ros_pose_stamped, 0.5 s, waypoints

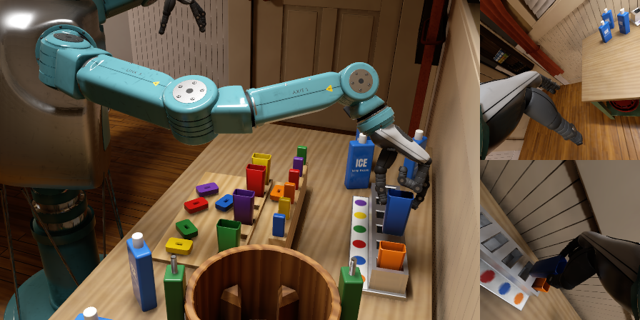R 653 -596 160, -16 -26 -95, 86 -50 0, 23, tips 15 20 124, 16 72 126, 6 44 63. L 398 173 303, 0 0 -100, -100 0 0, 96, tips 15 12 123, 21 -106 124, 4 -106 125. Base. Camera 184 -1203 628, 24 84 -48, 96 -27 0
right_pose: {position: {x: 0.6532, y: -0.5955, z: 0.1598}, orientation: {x: 0.857, y: 0.491, z: -0.135, w: 0.077}}
right_gripper: {position: 0.0233}
right_thumb: {thumb_x: 0.0154, thumb_y: 0.0199, thumb_z: 0.1243}
right_index: {index_x: 0.0157, index_y: 0.0721, index_z: 0.1255}
right_middle: {middle_x: 0.0063, middle_y: 0.0444, middle_z: 0.0630}
left_pose: {position: {x: 0.3983, y: 0.1727, z: 0.3035}, orientation: {x: 0.707, y: -0.707, z: 0.000, w: 0.000}}
left_gripper: {position: 0.0960}
left_thumb: {thumb_x: 0.0152, thumb_y: 0.0120, thumb_z: 0.1231}
left_index: {index_x: 0.0212, index_y: -0.1057, index_z: 0.1242}
left_middle: {middle_x: 0.0041, middle_y: -0.1062, middle_z: 0.1253}
base: {forward: 0.0000, left: 0.0000, turn_left: 0.000}

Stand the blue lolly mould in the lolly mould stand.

right_pose: {position: {x: 0.6501, y: -0.5956, z: 0.1215}, orientation: {x: 0.860, y: 0.486, z: -0.136, w: 0.075}}
right_gripper: {position: 0.0084}
right_thumb: {thumb_x: 0.0163, thumb_y: 0.0353, thumb_z: 0.1213}
right_index: {index_x: 0.0173, index_y: 0.0570, index_z: 0.1224}
left_pose: {position: {x: 0.3981, y: 0.1728, z: 0.3037}, orientation: {x: 0.707, y: -0.707, z: 0.000, w: 0.000}}
base: {forward: -0.0004, left: -0.0005, turn_left: 0.000}
